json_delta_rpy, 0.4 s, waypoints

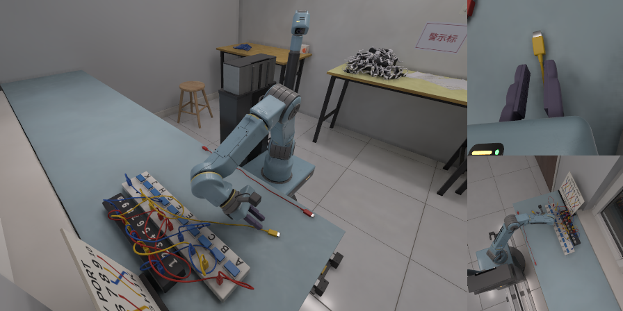R 282 -468 38, 72 33 -61, 40 -91 -1, 19. Base. Camera 478 -782 555, -55 58 -60, 72 70 2

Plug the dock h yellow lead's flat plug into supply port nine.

{"arm": {"position": {"x": 31.8, "y": 13.7, "z": -20.7}, "rotation": {"roll": -0.4, "pitch": -0.5, "yaw": 0.0}}, "base": {"forward": -0.1, "left": 0.0, "turn_left": 0.0}}
